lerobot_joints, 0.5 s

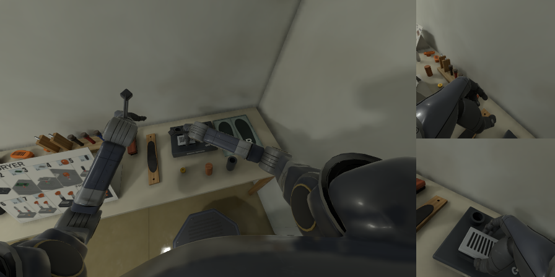R joints 21 41 -77 79 14 -59 65, 549 5 103, 1 24 -97, 100 -3 0, 53, tips 15 13 125, 23 80 126, 7 80 125, -10 43 56, -22 42 51. L joints 42 38 -67 111 -4 -85 107, 571 183 300, 61 -36 -71, -50 -86 0, 21, tips 16 -21 125, 15 -72 126, 7 -43 74, -10 -40 66, -21 -39 59. Torso joints 634. Base. Camera 103 -16 743, 54 -13 -83, -23 -97 0
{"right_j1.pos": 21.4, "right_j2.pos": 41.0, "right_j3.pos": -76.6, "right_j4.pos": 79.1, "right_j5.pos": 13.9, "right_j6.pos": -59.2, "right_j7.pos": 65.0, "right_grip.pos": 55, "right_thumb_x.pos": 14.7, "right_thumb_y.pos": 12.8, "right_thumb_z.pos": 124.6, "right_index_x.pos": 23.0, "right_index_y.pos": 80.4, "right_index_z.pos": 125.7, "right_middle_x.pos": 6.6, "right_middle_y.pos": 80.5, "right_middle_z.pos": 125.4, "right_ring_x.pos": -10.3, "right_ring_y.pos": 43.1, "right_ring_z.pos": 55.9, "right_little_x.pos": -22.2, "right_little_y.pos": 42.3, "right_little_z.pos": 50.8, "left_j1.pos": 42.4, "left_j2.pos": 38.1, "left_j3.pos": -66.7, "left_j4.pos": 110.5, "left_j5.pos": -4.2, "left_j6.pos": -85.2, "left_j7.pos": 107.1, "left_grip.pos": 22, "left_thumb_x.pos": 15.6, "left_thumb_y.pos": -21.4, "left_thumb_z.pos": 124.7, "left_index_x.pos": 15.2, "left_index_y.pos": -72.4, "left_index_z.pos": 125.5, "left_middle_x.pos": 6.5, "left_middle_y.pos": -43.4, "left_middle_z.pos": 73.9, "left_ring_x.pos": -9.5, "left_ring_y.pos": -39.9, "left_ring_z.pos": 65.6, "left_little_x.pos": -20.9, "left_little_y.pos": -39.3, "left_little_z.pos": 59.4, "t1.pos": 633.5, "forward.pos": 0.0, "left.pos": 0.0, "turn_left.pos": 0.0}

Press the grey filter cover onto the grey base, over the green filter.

{"right_j1.pos": 21.7, "right_j2.pos": 40.2, "right_j3.pos": -76.9, "right_j4.pos": 78.5, "right_j5.pos": 13.8, "right_j6.pos": -57.6, "right_j7.pos": 64.6, "right_grip.pos": 40, "right_thumb_x.pos": 15.4, "right_thumb_y.pos": 33.8, "right_thumb_z.pos": 121.6, "right_index_x.pos": 22.4, "right_index_y.pos": 70.4, "right_index_z.pos": 124.7, "right_middle_x.pos": 6.3, "right_middle_y.pos": 69.4, "right_middle_z.pos": 123.2, "right_ring_x.pos": -10.7, "right_ring_y.pos": 42.6, "right_ring_z.pos": 55.7, "right_little_x.pos": -21.8, "right_little_y.pos": 42.3, "right_little_z.pos": 50.7, "left_j1.pos": 42.4, "left_j2.pos": 38.1, "left_j3.pos": -66.7, "left_j4.pos": 110.5, "left_j5.pos": -4.2, "left_j6.pos": -85.2, "left_j7.pos": 107.1, "left_grip.pos": 22, "left_thumb_x.pos": 15.9, "left_thumb_y.pos": -21.7, "left_thumb_z.pos": 124.8, "left_index_x.pos": 15.2, "left_index_y.pos": -72.5, "left_index_z.pos": 125.6, "left_middle_x.pos": 6.5, "left_middle_y.pos": -43.4, "left_middle_z.pos": 74.1, "left_ring_x.pos": -9.6, "left_ring_y.pos": -40.1, "left_ring_z.pos": 65.2, "left_little_x.pos": -21.1, "left_little_y.pos": -39.3, "left_little_z.pos": 59.1, "t1.pos": 633.5, "forward.pos": 0.0, "left.pos": 0.1, "turn_left.pos": 0.0}
